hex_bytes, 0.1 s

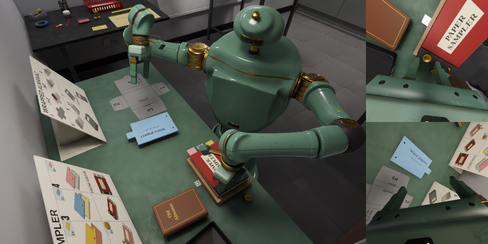R -168 507 702, -10 91 -41, -21 -42 -88, 110. L 142 675 345, 0 100 0, 66 0 75, 38. Base. Camera 773, 0 74 68, 100 0 0

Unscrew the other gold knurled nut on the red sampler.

8008008008008008000008008008008007F9A16A88800800800
